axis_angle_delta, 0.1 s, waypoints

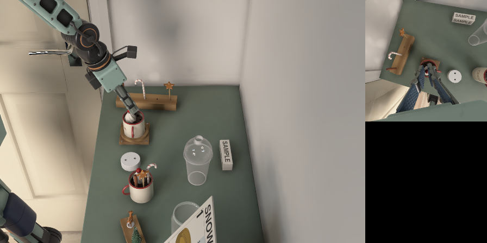R 406 284 972, 32 20 -93, 58 -81 3, 11. Camera 632 -671 1842, -6 72 -69, 100 9 1

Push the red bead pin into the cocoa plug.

position: 0.0 0.0 0.0; gripper: 2.2
